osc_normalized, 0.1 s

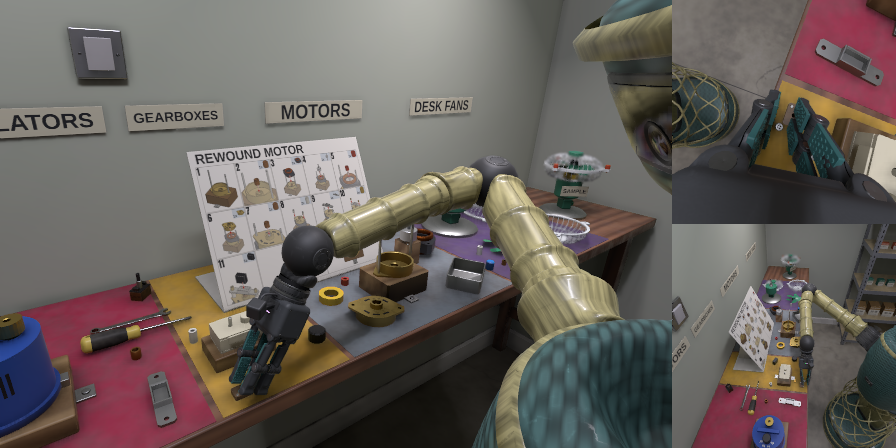R 550 -134 38, 17 48 -86, 94 -35 -1, 22. Camera 175 270 518, 45 -82 -35, -87 -49 2

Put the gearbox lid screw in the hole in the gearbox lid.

[0.000, 0.000, 0.000, 0.000, 0.000, 0.000, 0.84]
